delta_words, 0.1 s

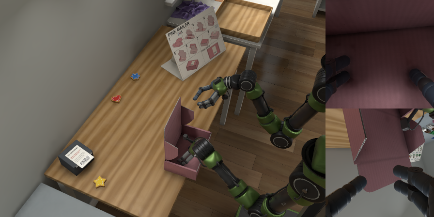R 167 1109 1037, -82 41 -40, 36 -17 -92, 36, tips 0 -27 146, 12 26 147, -12 26 147. L 115 1354 910, -43 88 21, 52 5 85, 80, tips 0 49 146, 12 -47 146, -12 -48 146. Base. Camera 2156, 0 75 67, 100 0 0

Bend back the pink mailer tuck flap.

R left 7 up 15 near 4 tipaway 20 ccw 4 tipright 1 open 1t500500500i500500500m500500500 L down 11 near 1 tipright 1 close 1t500502500i500500500m500504502
